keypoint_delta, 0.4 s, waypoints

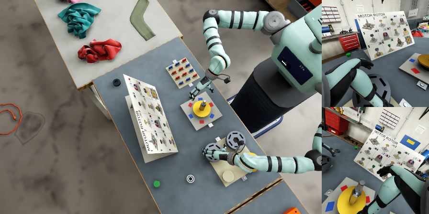R 174 1107 461, 10 95 -31, -93 -2 -36, 81, tips 13 -19 99, 18 95 100, 3 97 101. L 232 1208 206, -13 80 58, 98 0 21, 81, tips 13 19 98, 18 -97 99, 4 -98 100. Base. Camera 1279, -4 94 34, 100 4 0

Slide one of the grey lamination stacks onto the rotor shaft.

R524553415508484458503484471t500500500i500502499m500501500 L505525443506491504512492519t500500500i500500500m500500500 B500500500
